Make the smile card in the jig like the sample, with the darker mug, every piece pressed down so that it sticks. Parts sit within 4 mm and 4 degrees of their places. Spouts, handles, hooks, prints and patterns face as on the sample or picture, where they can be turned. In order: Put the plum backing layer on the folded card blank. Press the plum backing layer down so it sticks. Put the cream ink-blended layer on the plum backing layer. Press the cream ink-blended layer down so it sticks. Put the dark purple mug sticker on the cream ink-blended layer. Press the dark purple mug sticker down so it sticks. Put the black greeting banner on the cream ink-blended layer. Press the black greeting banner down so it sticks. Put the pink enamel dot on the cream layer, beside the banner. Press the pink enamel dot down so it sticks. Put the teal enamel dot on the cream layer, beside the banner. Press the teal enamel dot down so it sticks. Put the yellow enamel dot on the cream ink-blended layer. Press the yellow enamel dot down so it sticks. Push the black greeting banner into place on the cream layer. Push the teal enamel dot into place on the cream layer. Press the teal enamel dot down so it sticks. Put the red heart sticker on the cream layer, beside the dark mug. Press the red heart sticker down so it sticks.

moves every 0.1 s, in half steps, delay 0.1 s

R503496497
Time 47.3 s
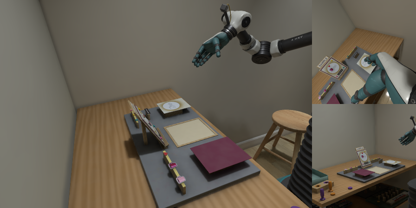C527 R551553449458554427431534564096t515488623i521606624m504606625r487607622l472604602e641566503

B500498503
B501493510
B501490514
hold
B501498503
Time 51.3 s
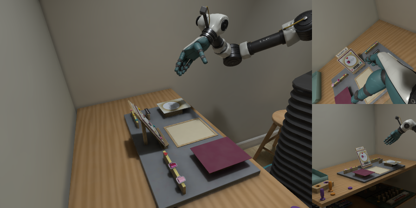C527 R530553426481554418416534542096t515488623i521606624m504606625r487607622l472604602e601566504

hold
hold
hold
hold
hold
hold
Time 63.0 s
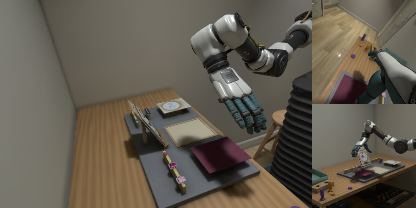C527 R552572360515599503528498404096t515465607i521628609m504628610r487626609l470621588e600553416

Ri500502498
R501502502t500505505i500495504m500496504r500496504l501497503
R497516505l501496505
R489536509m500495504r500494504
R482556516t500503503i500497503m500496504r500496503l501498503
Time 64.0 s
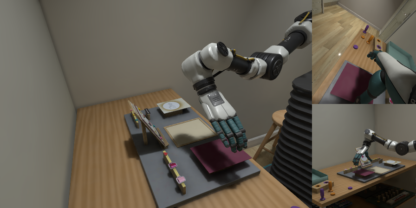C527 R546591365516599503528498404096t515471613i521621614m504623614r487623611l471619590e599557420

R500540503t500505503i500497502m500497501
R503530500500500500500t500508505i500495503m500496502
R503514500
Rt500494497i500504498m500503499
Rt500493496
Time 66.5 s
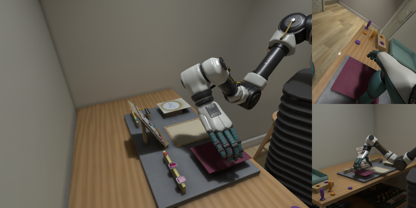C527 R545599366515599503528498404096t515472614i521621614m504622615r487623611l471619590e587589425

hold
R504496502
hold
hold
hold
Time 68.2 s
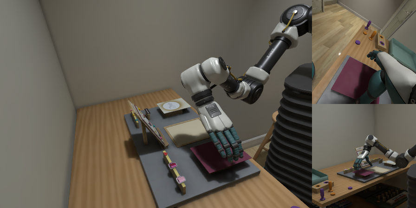C527 R545599366516599503528498404096t515472614i521621614m504622615r487623611l471619590e589583426

Re514458504
Re514458504
Re511456504
Re511456504
R503498500e510458502
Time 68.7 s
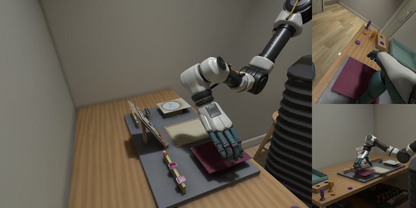C527 R545599366516599503528498404096t515472614i521621614m504622615r487623611l471619590e593573427

Re507460502
R503496500e504466502
Re504472502
R503496500
Re500486500
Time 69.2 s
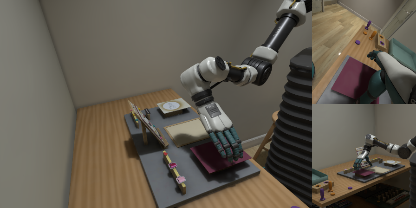C527 R545599366516599503528498404096t515472614i521621614m504622615r487623611l471619590e595564427

hold
hold
hold
hold
hold
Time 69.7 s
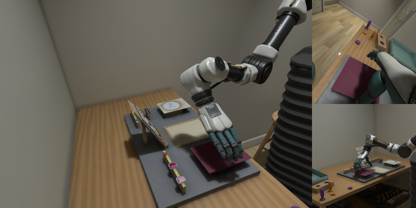C527 R545600366516599503528498404096t515472614i521621614m504622615r487623611l471619590e595563427

hold
R506494500 B501500500
R510494502 B503499500
R515496503 B505497500
R518498503 B507496500
R521498506 B509495500
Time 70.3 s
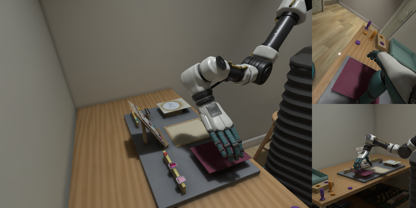C527 R545599366516599503528498404096t515472614i521621614m504622615r487623611l471619590e595564428

R525496508 B511495500
R529496506 B513494500
R536496508 B514493500
R536496508 B514493500
R535496510 B514493501
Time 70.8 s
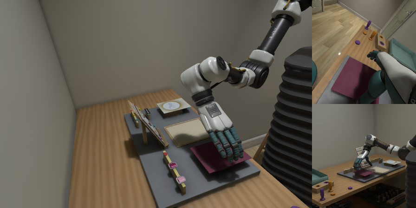C527 R545599366516599503528498404096t515472614i521621614m504622615r487623611l471619590e593568429

R536496511 B515493501
R535496510 B514493500
R532498509 B513493500
R531496508 B512494500
R529496506 B511495500
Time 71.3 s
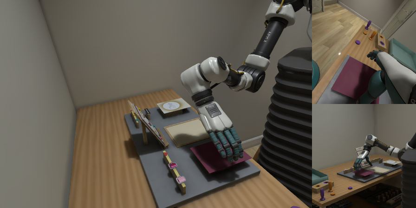C527 R545599366516599503528498404096t515472614i521621614m504622615r487623611l471619590e591573430

R525496505 B510495500
R521496503 B508496500
R514496504 B506497500
R508498503
R507496502
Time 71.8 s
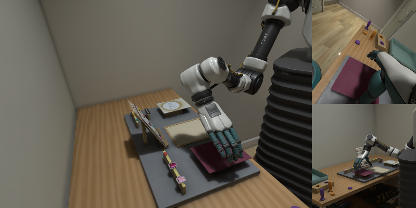C527 R545599366516599503528498404096t515472614i521621614m504622615r487623611l471619590e590575430

hold
hold
hold
hold
R502510499
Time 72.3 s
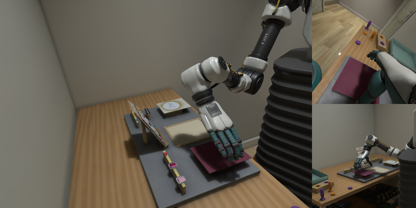C527 R545599366516599503528498404096t515472614i521621614m504622615r487623611l471619590e590575430

R503524500
R504536499
R504536499
R502532499
R502526499
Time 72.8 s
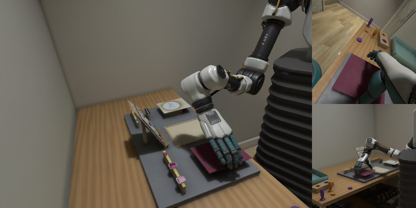C527 R545606366516599503528498404096t515472614i521621614m504622615r487623611l471619590e592576430

R502514499
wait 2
R503496500
hold
Rt490503502m500496504r499496504
Rt491512506
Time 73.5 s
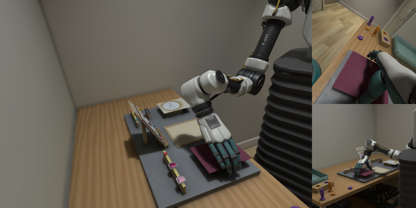C527 R545609366516599503528498404096t514472614i521621614m504622615r487623612l471619590e592576431

Rt491516507m500496504
Rt491517505m500496504r500494504
Rt492515503m500496504r501494504
Rt493514502m500494503r501493504
Rt495512502m500492503r501491504
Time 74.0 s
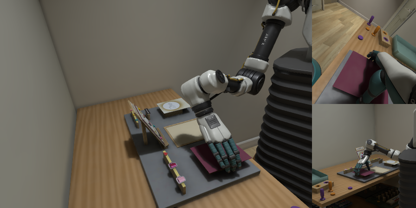C527 R545609366516599503528498404096t501486619i521621614m504616622r487618617l471619590e592576431

Rt496510502m500491503
Rt496508501
Rm500494502
Rt497510502m500496501r500494502
hold
hold
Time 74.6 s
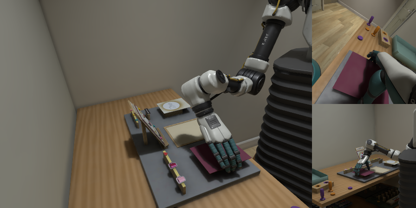C527 R545609366516599502528498404096t498485618i521621614m504613623r487616618l471619590e592576431

hold
hold
R502498499
hold
hold
R500478503
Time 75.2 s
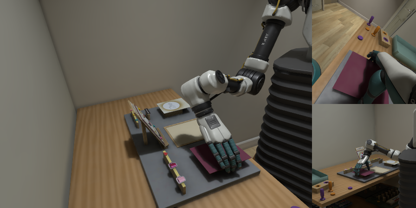C527 R545609366516599502528498404096t498485618i521621614m504613623r487616618l471619590e592576431

R496462511502500499500
R484458540
R475472575502502496500
R466486601503502495500
R462494609
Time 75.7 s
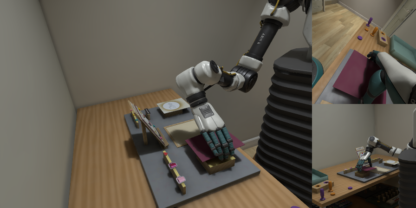C527 R540603378518598503527499404096t497486618i521621614m504613623r487615618l471619590e585575443

R462498609502500496500
R462498606500502494500
R466496598500502494500
R469502590502502496500
R477520568502502496500
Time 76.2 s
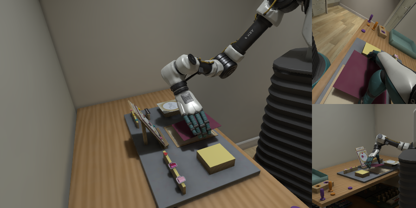C527 R531603403522598504526498403096t497486618i521621614m504613623r487615618l471619590e576566470

R485536544
R494542518503500497500
R500538506
R502522499502500499500
hold
